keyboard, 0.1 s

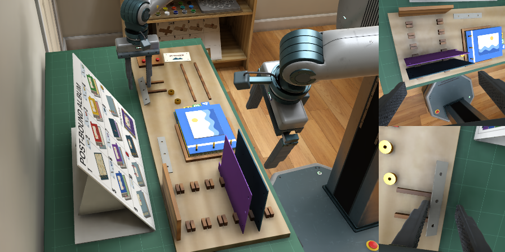R -138 878 1199, 0 100 0, -97 0 -24, 48. L 167 621 686, -8 93 35, -22 -36 91, 128. Base. Camera 924, 2 66 75, 100 -3 0

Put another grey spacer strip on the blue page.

R> f1
